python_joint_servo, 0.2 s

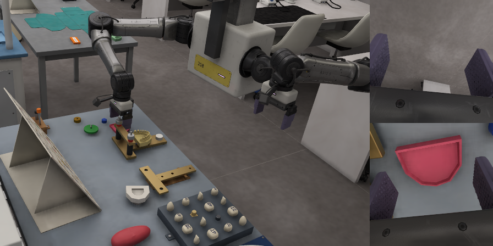R joints 91 35 -111 113 -98 71 -93, 452 -129 48, 1 1 -100, -14 -99 -1, 94. L joints 18 109 0 117 115 -98 26, 333 474 346, 0 0 -100, 0 -100 0, 94. Torso joints 339. Base. Camera 1318 1039 948, -63 -58 -52, -73 67 13
right.servo_j([1.584, 0.611, -1.934, 1.976, -1.711, 1.233, -1.617])
right.gripper.move(0.094)
left.servo_j([0.316, 1.898, 0.002, 2.046, 2.003, -1.709, 0.454])
left.gripper.move(0.094)
torso.move(0.339)
base.move(0.000, 0.000, 0.000)

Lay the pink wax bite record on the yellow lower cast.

right.servo_j([1.539, 0.599, -1.953, 1.947, -1.756, 1.203, -1.626])
left.servo_j([0.314, 1.898, 0.003, 2.046, 2.003, -1.708, 0.454])
